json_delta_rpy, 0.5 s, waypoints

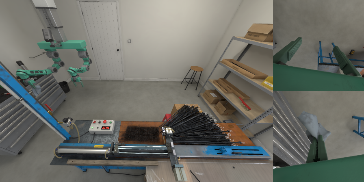R 482 -345 971, 0 -1 -100, 22 98 0, 2. L 440 240 974, 0 0 -100, 20 98 0, 104. Base. Camera 1558 1010 1782, -77 5 -64, 5 100 1

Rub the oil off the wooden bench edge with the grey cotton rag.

{"right": {"position": {"x": -1.7, "y": 109.7, "z": -0.1}, "rotation": {"roll": 0.4, "pitch": 0.2, "yaw": 12.7}, "grip": 0.00}, "left": {"position": {"x": -0.1, "y": -0.2, "z": 0.0}, "rotation": {"roll": -0.1, "pitch": 0.0, "yaw": 0.0}}, "base": {"forward": -0.1, "left": -0.1, "turn_left": 0.0}}
